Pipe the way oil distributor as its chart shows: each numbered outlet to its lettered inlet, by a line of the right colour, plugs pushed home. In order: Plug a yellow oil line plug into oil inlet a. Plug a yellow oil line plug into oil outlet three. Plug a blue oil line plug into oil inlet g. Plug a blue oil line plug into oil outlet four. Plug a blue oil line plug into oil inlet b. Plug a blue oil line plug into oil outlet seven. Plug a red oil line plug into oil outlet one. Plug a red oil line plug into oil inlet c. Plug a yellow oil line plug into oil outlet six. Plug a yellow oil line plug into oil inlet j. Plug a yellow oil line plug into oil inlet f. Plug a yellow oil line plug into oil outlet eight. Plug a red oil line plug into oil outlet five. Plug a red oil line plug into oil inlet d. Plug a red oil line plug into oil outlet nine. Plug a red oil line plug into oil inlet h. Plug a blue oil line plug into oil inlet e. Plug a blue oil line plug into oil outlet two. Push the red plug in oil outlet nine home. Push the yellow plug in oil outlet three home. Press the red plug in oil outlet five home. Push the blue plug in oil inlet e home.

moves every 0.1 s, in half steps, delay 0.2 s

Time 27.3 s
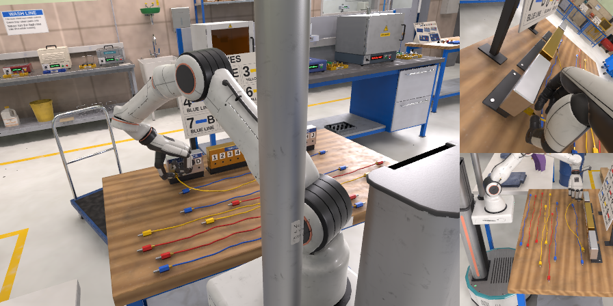C524 R446636503499600500591501541002t524550655i525584657m509561604r486557594l469556584e488530419

R581460497507502503500
R599476518507502503500
R606492533506502501500
R604498538507500503500
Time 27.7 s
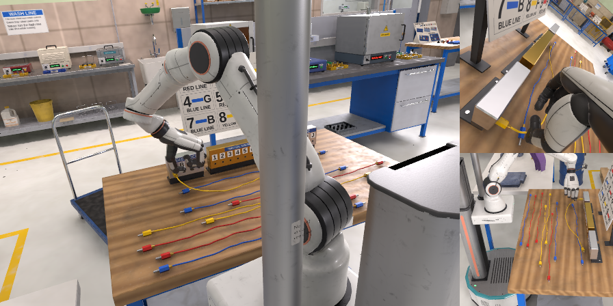C524 R463629503497600505591501541002t524550655i525584656m509562605r486557594l469556585e499519414

R603500539508500502500
R606500540508502502500
R601502540508502502500
R601502540510502501500
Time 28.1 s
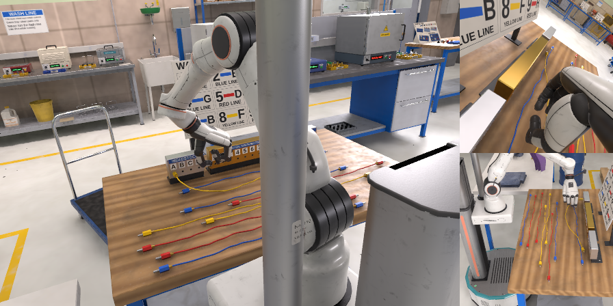C524 R485629512494599509591502541002t524550655i526584656m509562605r486557594l469556585e510514413

R601502540510502501500
R602502542508502502500
R605500543510502501500
R604502541510502501500
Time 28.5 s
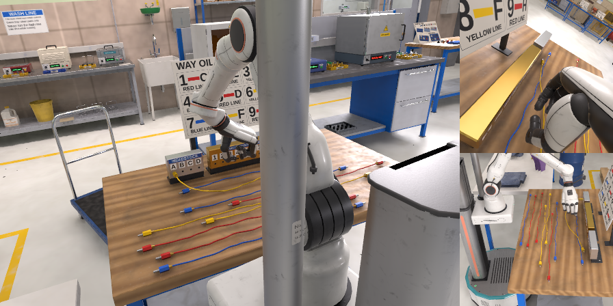C524 R507630521492599515592502540002t524550655i526584656m509562605r486557594l469556585e519512414

R601502540510502501500
R604502541510502501500
R604504541510500501500
R601506540509500504500
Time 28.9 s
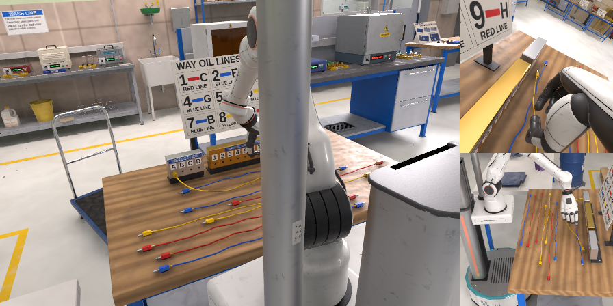C524 R530631531490597521592501539002t524550655i526584656m509562605r486557594l469556585e526512416

R599508541509502504500
R597512541510502501500
R586520535509502499500
R566524527507502500500
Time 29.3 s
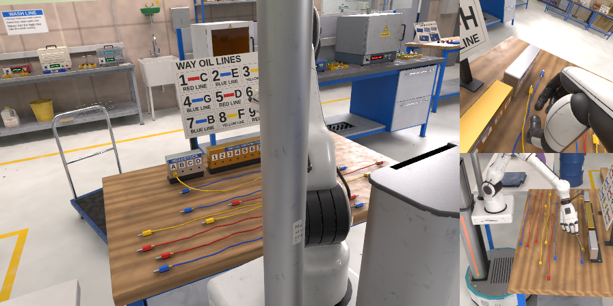C524 R552633541487596526592502540002t524550655i526584656m509562605r486557594l469556585e534515421

R543522516
R524516508503502498500
R509508504503502498500
hold
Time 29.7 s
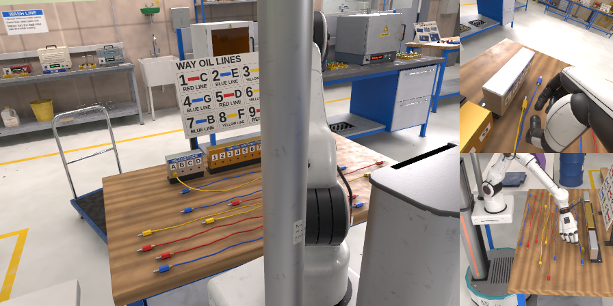C524 R562639545486595529592501539002t524550655i526584656m509562605r486557594l469556585e538518426

hold
hold
hold
hold
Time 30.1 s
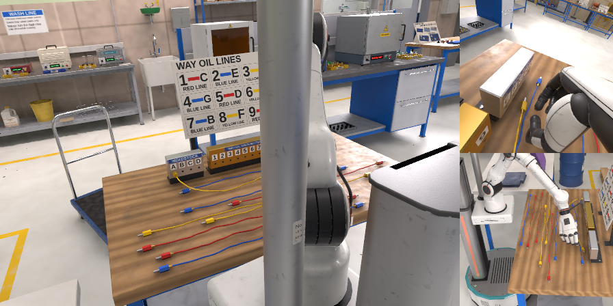C524 R563639545487594530592500539002t524550655i526584656m509562605r486557594l469556585e538518426

R499498498
R497498499
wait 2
R501498497
hold
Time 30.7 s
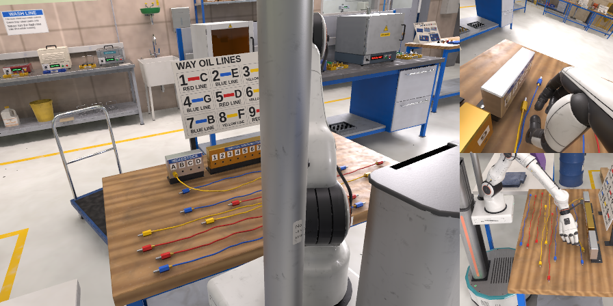C524 R562639546487594530592500539002t524550655i526584656m509562605r486557594l469556585e538518426

R497500507
R493502519
R486506537
R481512552
R484530546
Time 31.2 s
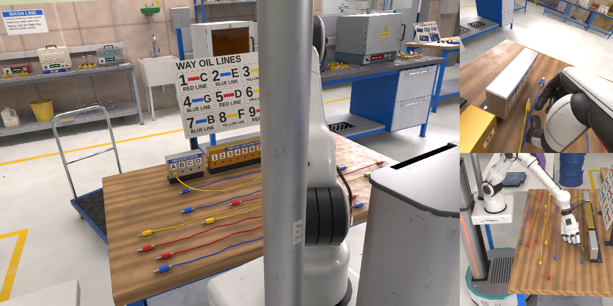C524 R561640550487595530592500539002t524550655i525584656m509562605r486557594l469556585e537521430

R489542528
R495534510
R498518501
R501506497
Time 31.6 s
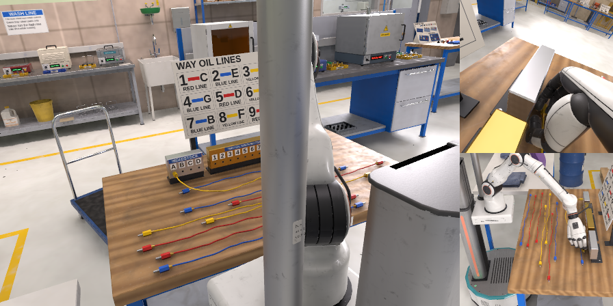C524 R558648558487595529592501539002t524550655i526584656m509562605r486557594l469556585e536528437

R501502497
hold
R501498494
R505498485
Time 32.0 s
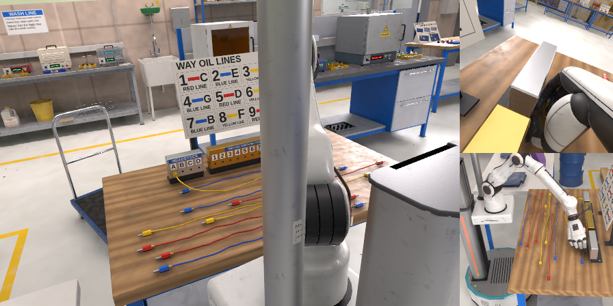C524 R558649558487595530592500539002t524550655i526584656m509562605r486557594l469556585e536528438

R508498476
R516498462
R520498449
R517498456
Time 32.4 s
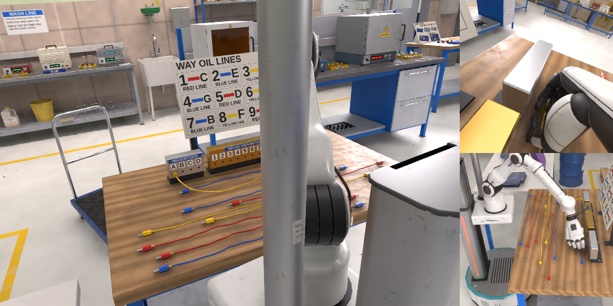C524 R560649553487594530592500539002t524550655i526584656m509562605r486557594l469556585e537526435

R511498472
R505500485
R503496493
R501488494
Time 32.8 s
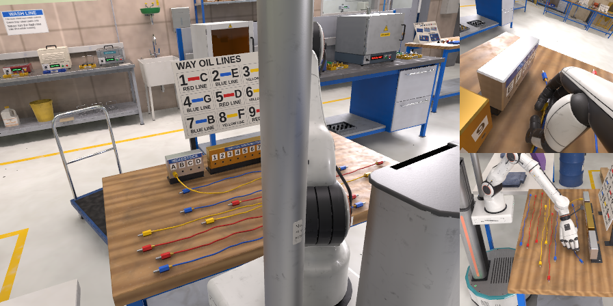C524 R563649546487594531592500539002t524550655i526584656m509562605r486557594l469556585e538522431

R501480497500502500500
R501480497498512501500
R499488498496522500500
R497492499493528500500
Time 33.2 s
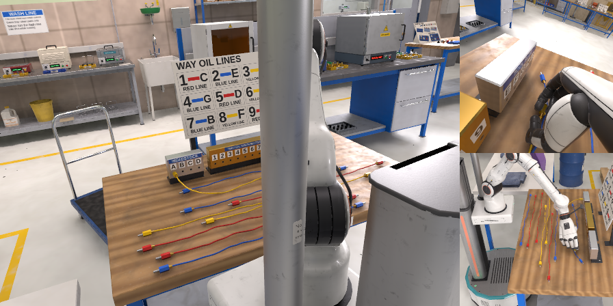C524 R563646546488594531594501535002t524550655i526584656m509562605r486557594l469556585e538521430

R499492498491534501500
R498492497492536503500
R498492497490536504500
R499492498490536504500
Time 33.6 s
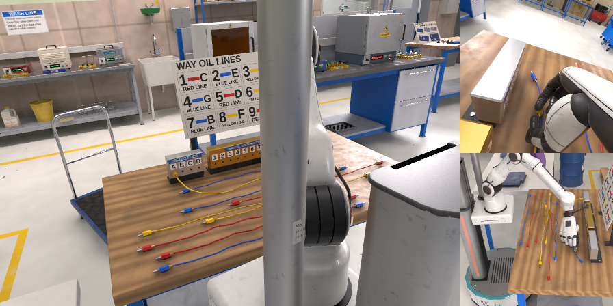C524 R563644545494596528599503511002t524550655i526584656m509562605r486557594l469556585e535525434

R499492498490538504500
R498494497493538504500
R500494496493536504500
R501494494492536505500
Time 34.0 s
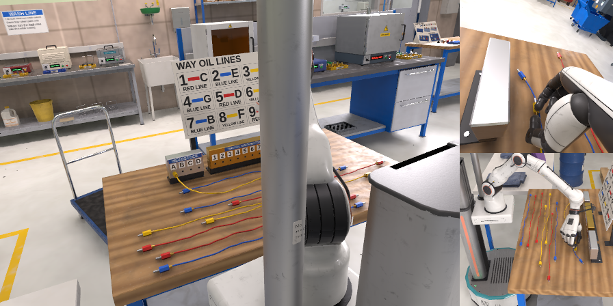C524 R563643545498597523598506482002t524550655i526584656m509562605r486557594l469556585e533531440

R502494496493536507500
R502494496494536506500
R501496494495538508500
R501496494495538508500
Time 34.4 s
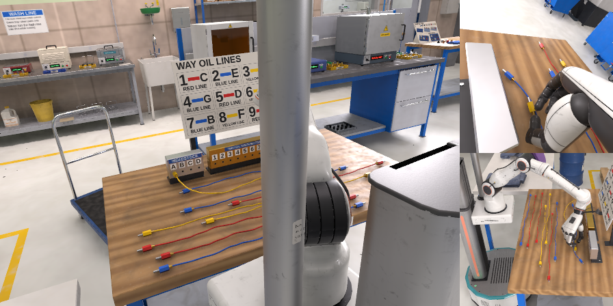C524 R563642544499598518589509455002t524550655i526584656m509562605r486557594l469556585e534538446

R503496493495536508500
R503498493496536509500
R503498493496536509500
R501496494497530507500
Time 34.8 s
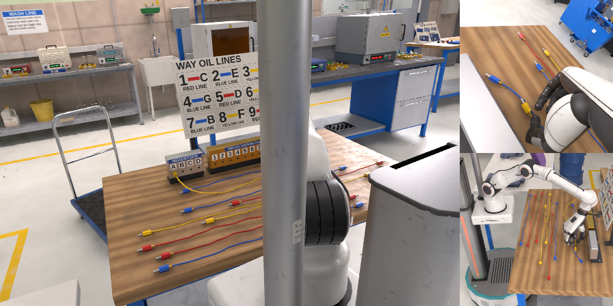C524 R563641543498599516571512431002t524550655i526584656m509562605r486557594l469556585e536547452

R500496496499524506500
R501498497500518504500
R502500499499512503500
hold
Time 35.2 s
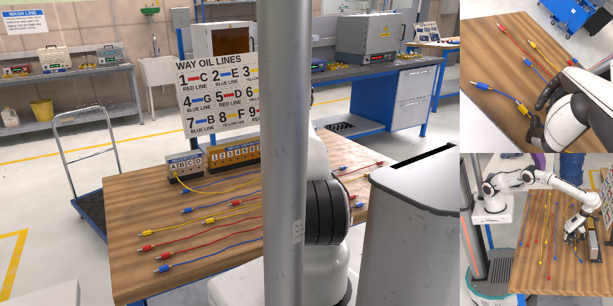C524 R563641542497599515556514418002t524550655i526584656m509562605r486557594l469556585e538554455

R499498498
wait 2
R499500498501504502500
R501502497501508502500
R502506499503514501500
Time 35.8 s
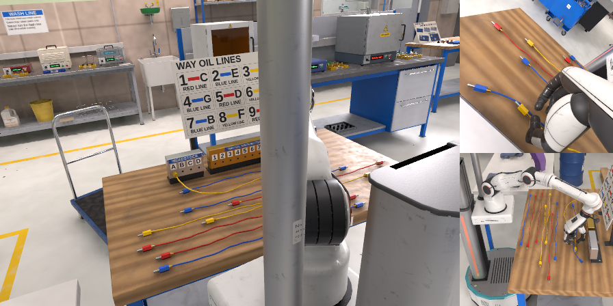C524 R563641542497599515554514417002t524550655i526584656m509562605r486557594l469556585e539556456

R501508502504522502500
R501512502505528504500
R502516499507532503500
R501516497504522502500
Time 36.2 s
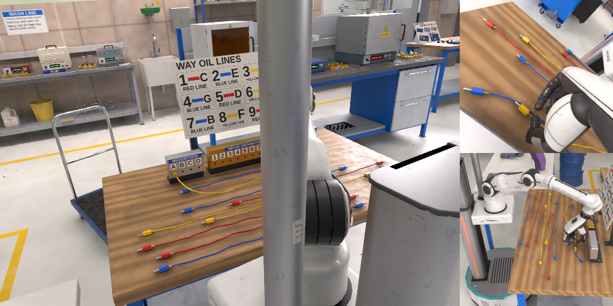C524 R563643543497598517542517411002t524550655i526584656m509562605r486557594l469556585e541560458

R501514497503510501500
R499508498
R499502498501500502500
R499498498
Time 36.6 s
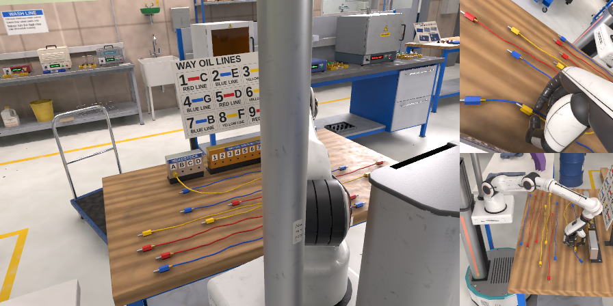C524 R564647543499598520529519406002t524550655i526584656m509562605r486557594l469556585e542562458

hold
hold
Rt500505500i500495500
hold
Ri500495500
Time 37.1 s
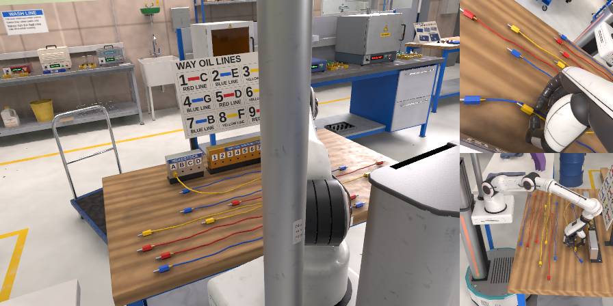C524 R564647543498598520529520406002t524550655i525584657m509562605r486557594l469556585e542562458

Rt500503500i501495500
Rt500503500i501495500
Rt500504500i501495500
Rt500504500i500497500
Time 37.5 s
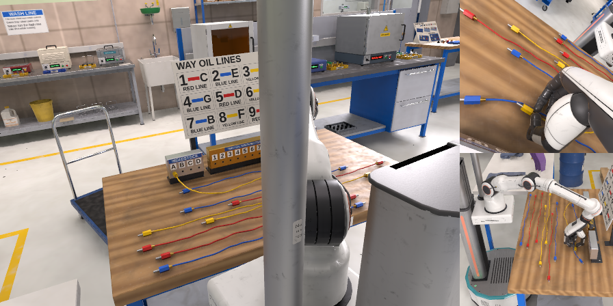C524 R564647543498598520529520406000t524555655i526577657m509562605r486557594l469556585e542562458

Rt500502498i500497498m499500500r500500499l501500499
Rt501505496i501494495m500500496r500500496l501500496
Rt502508495i502491494
Rt501506497i501494496m500500495r500500496l501501496
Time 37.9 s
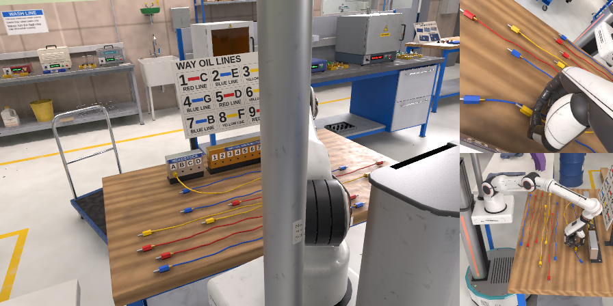C524 R564647543498598520529520406000t524556655i526576657m509562605r486557593l470556584e542562458

Rt501505498i501495498m500500495r500500496l501501496
R501496497t501504498i501496498r500500496
R501492497i501495498m500500496r500501496l500501497
R499482498t501505498m500500496r499501496l500501497
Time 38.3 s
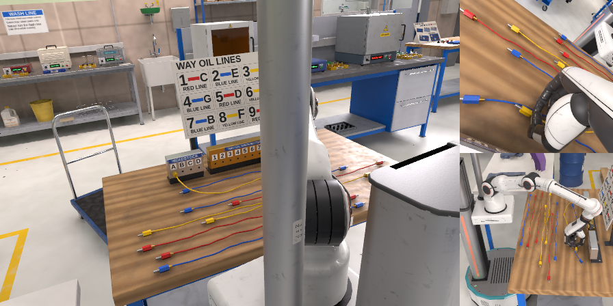C524 R564647543498598520529520406000t524558654i527574656m509562598r486557587l470557578e542562458

R499472498t501506497i501494497m500500496r499501496l500501497
R501464497t501507497m500500496r499501496l500501497
R500460496i501493496m500501497
R498468497m500501497r500502498l500501498
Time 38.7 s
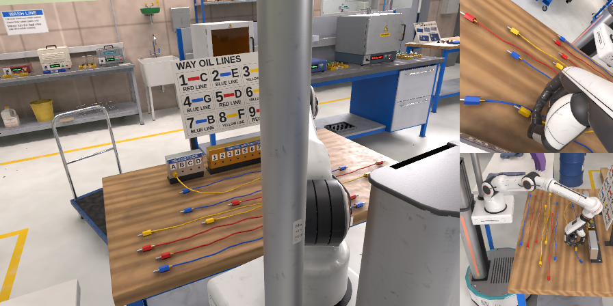C524 R564643544498598520529520406000t525558654i527574656m509562593r486558583l470558575e542561458

Rt501507497m500502498
R501498497r500502499
hold
hold
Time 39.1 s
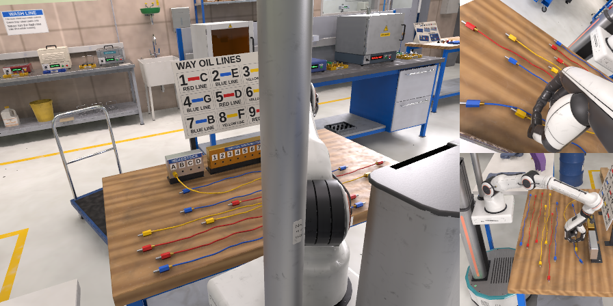C524 R563638543498598520529520406000t524558654i527574656m509564589r486560580l469559572e542560457

hold
R491504494
R486510492t501504498i501497498m500500503r500499502l501499502
R488506496t500497500i499504500m500496507r500499505l501498504
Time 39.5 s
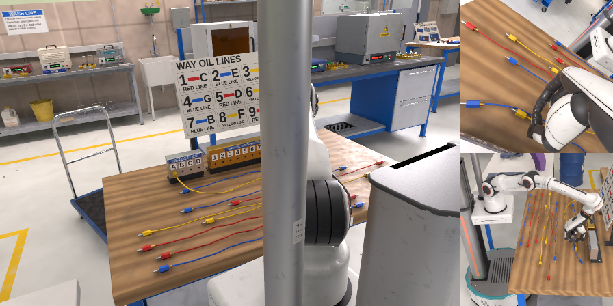C524 R563639543498598520529520406000t524558654i527574656m509564589r486560580l469559572e542559457

R496498498t500492501i499509501m499499510r500499509l501497510
Ri499509501m499499512r500498506l501498506
Rr500499503l500499503
Rm500499505r500500503l500500503
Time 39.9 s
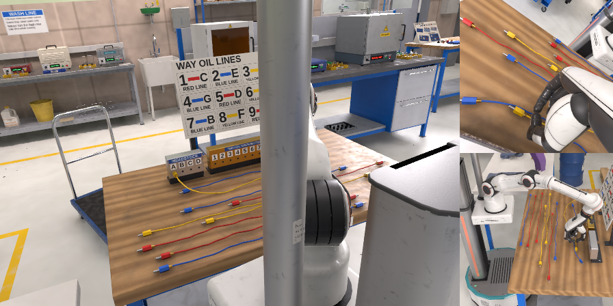C524 R562640543498598520529520406000t524551654i526582657m509562600r486559588l470556581e541559457

R502502499m500500502r500500503
R506508501500498500500r500500503
R508518505499496498500r500499502l501500502
R508526505499494498500r500499502
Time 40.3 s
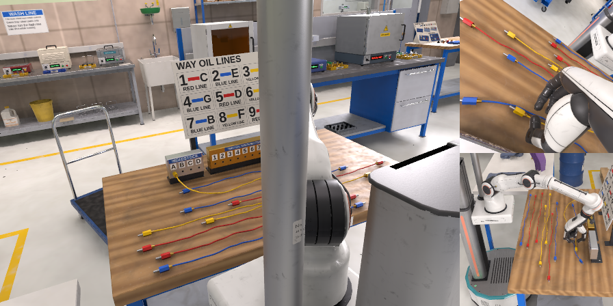C524 R562641543498598520529520406002t524550655i526584657m509562605r486558591l469556583e541560458

R507526503r500499502
R504518500
R501510497
R499504498
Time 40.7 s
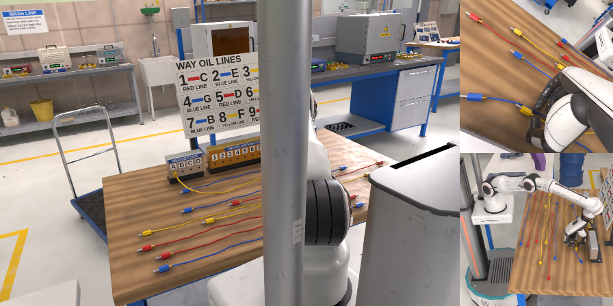C524 R564646544498598519532519407002t524550655i526584657m509562605r486557594l470556585e542564459

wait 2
Ri500499500
Rt500505500i500495500
hold
Ri500494500
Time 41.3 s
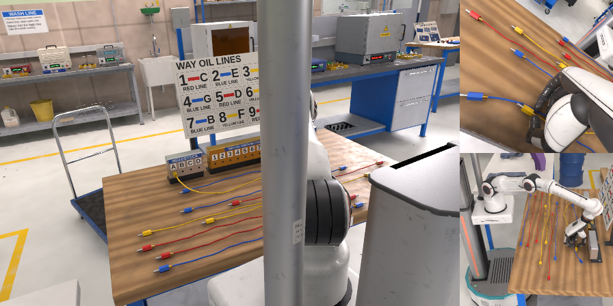C524 R564647544498598519532519407002t524550655i526584657m509562605r486557594l470556585e542565459

Rt500503500i501494499
Rt500503500i501494499
Rt500503500
Rt500502498i500497498r500500499l500500499
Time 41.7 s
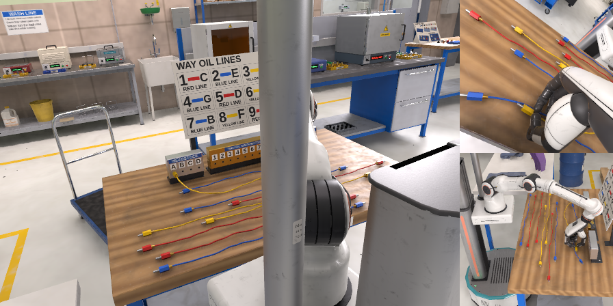C524 R564647545498598519532519407000t524555655i526578657m509562605r486557594l470556585e542564459

Rt501505496i501494496m500500496r500501496l500500496
Rt502508495i502491494r500500496l501500496
Rm500500495r500500496l501501496
Rt501509496i502490495m500500495r500500496l501501496
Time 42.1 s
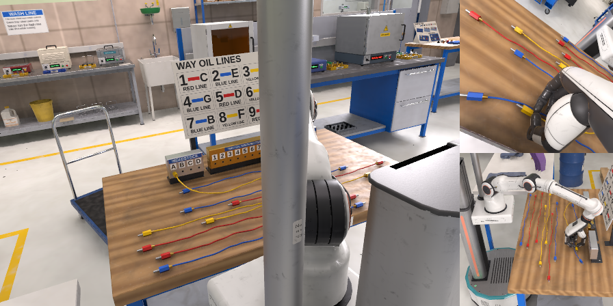C524 R564647544498598519532519407000t524554655i526577657m509562603r486557591l470556582e542565459

Rr500500496
R498496497m500500496r500501496l500501497
R498492497m500500496r499501496l500501497
R501482497
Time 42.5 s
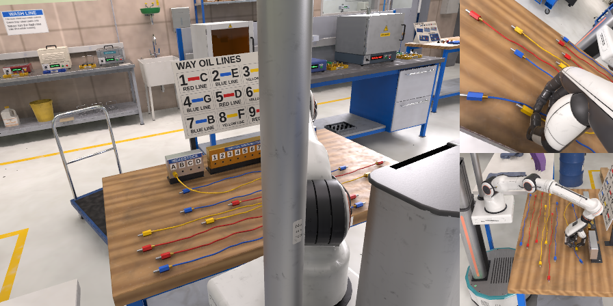C524 R564647544498598519532519407000t524554655i527577658m509562597r486557586l470557578e542564459

R501470497t501507497i501493496m500500496r499501496l500501497
R501464497m500501496l500501497
R501462497r500502498
R499472498m500502498r500502498l500501499
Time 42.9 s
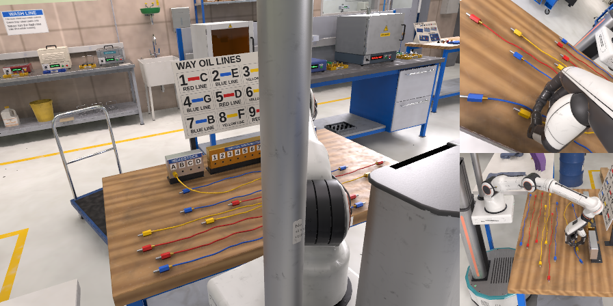C524 R564643544498598520532519407000t525558653i527573656m509562592r486558582l469558574e542562458

R498486497r500502499
Rm500501499
R501498497r500501499
R501498497
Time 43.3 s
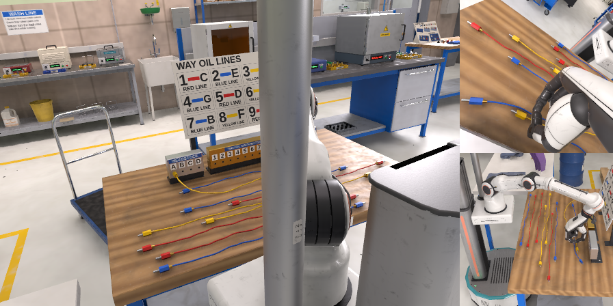C524 R564638544498598519532519407000t525558653i527573656m509564589r486560580l469560572e542562458

hold
R495502496t501505498i501495497m500499502r500500501l501499501
R489508493t500499500i499502499m500498507r499500505l501499502
R486508492t500494501i498508500m500498512r500497511l502496507
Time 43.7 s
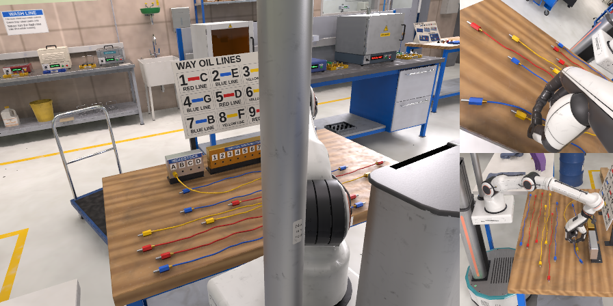C524 R564638544498598519532519407000t525558653i527573656m509564589r486561579l469560572e542562458

Rt500492502i498510501m500499511r500498507l501498506
Ri499507501m500500505r500499504
Rm500500503r500500503l500499502
Rt500499500m500500503l500500502
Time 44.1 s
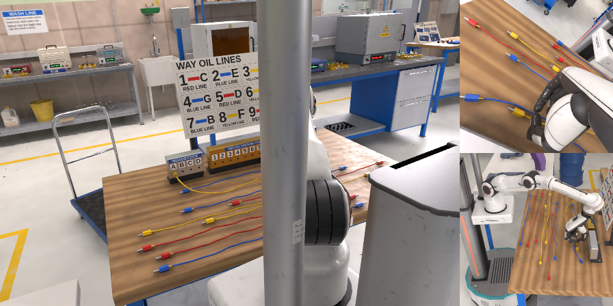C524 R562640544499598519532519407000t524551655i526583656m509562601r486558588l470556579e541560458

R502502499502498499500r500500503l500500502
R504508502502494499500m500500502r500500502l500500502
R506516506501490502500r500499502l500500502
R509526506501488502500l501500502
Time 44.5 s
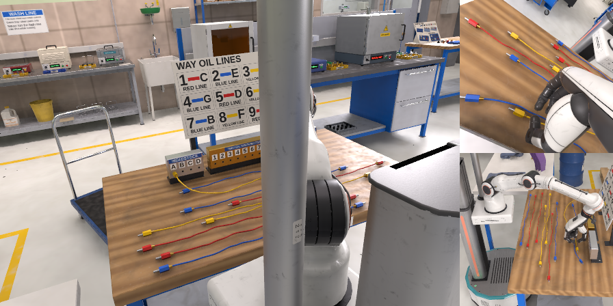C524 R562640544499598520533519408002t524549655i525584657m509561604r486558592l469556581e541560458

R508526505502490499500r500499501l501500502
R503518501
R499510498
hold
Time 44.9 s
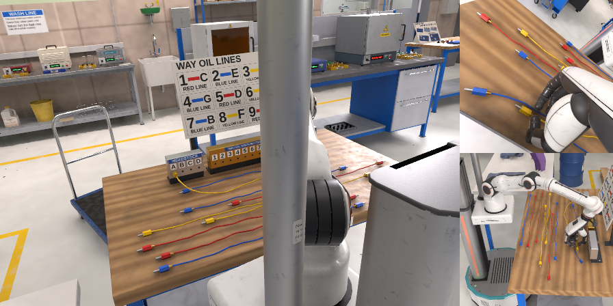C524 R563646546497598520540520410002t524549655i525584657m509561605r486557594l470556584e541562458

R499500498
hold
hold
hold
Rt500501499i500499499
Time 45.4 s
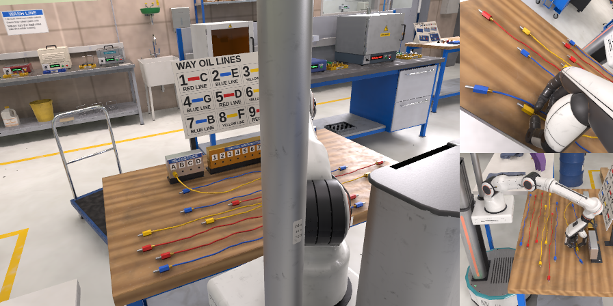C524 R563647546497598520540520410002t524550655i525584656m509561605r486557594l470556584e541562458

Rt501504498i501496498m500501499r500500498l500500499
Rt500501500i500499500m499501501r499500500l500499500
Rt500503499i500497499m500500498r500500498l500500498
Rt501506498i501494498m500500495r500500496l501501496
Rt500500501i500499501m500500501r500500501l501500501
R500500496t500500501i500499500m500500502r500500502l501500502
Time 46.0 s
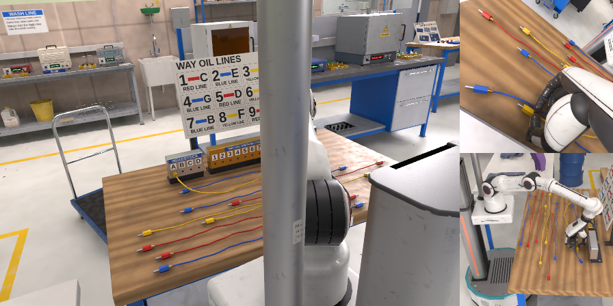C524 R563647546497598520540520410000t525554653i526580655m509562602r486557591l470556582e541562458

R500504496t500501500m500500498r500501498l500500499
R499504498i500498499m500500495r500500496l501500496
Rt500499500i500502501m500500503r500500502l500500502
Rt499498501m500500503r500500503l500500503
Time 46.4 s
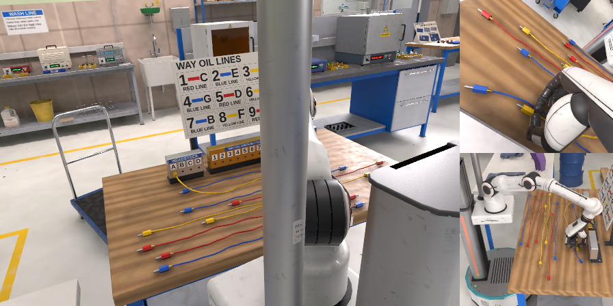C524 R563648546497598520540520410000t525554654i526579655m509562600r486557590l470556581e541562458

R501498497i499503502m500500503r500500503l500500503
Rt500500501m499500502r500500501
Rt500505500i500497501
Ri500496501
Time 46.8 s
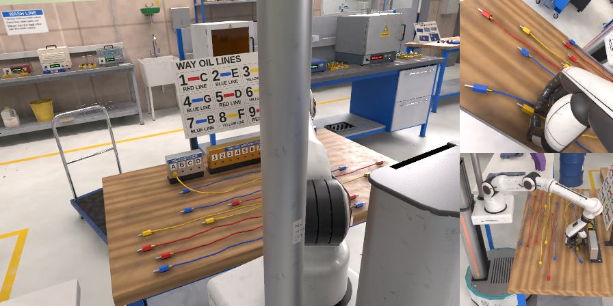C524 R563648546497598520540520411000t524552655i526580656m509561604r486557593l470556584e541562458

Rt500505500i500496501
Rt500502499i500498499m500501500
Rt501504497i501496497m500501497r500500498l500500498
Rt501505497i501495497m500500496r500500496l500501497
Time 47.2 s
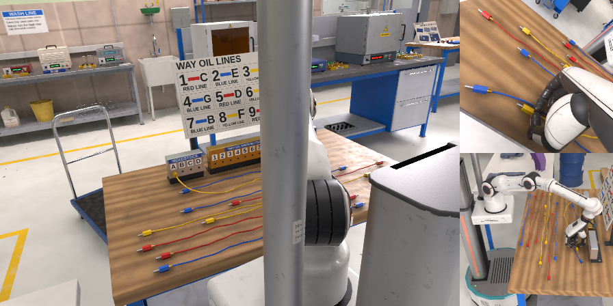C524 R564648546497598520540520410000t524555656i526579658m509561605r486557594l470556584e541562458

Rm500500495r500500496l501501496
Rt500505498i500495498m500500496r500500496l501501496
Ri501495498m500500496r500501496l501501497
Rt501506498m500500496r500501496l500501497
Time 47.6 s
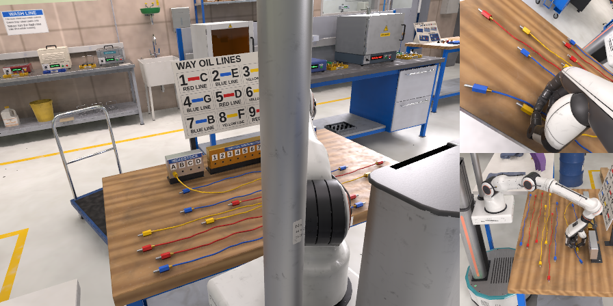C524 R563648546497598520540520410000t525557654i526577656m509562599r486557589l470557580e541562458

Rt501507497i501494497m500500496r500501497l500501497
Rm500501496r499501497l500501497
R499496498
R499492498t501508496i502492496m500501497r500501497l500501498
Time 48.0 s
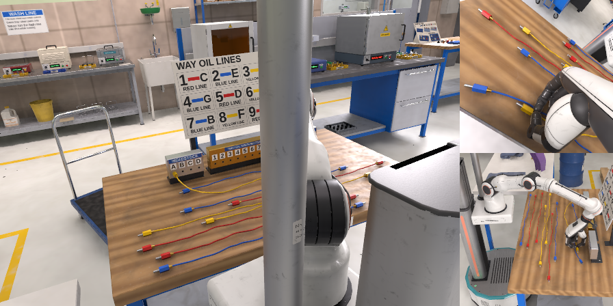C524 R563648546497598520540520410000t525557654i526577656m509562594r486558584l469558576e541562458

R501484497
R501472497m500501497r500501497l500501498
R500462496
R498458497t501509496m500501498r499502498l500500498
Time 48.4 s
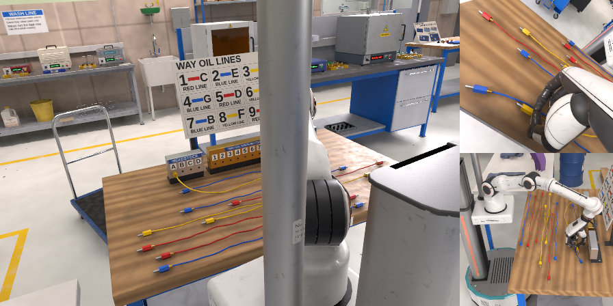C524 R564645546497598520540520411000t524557654i527578657m509563591r486559581l469559574e541561458

R499470498
hold
hold
R501498497
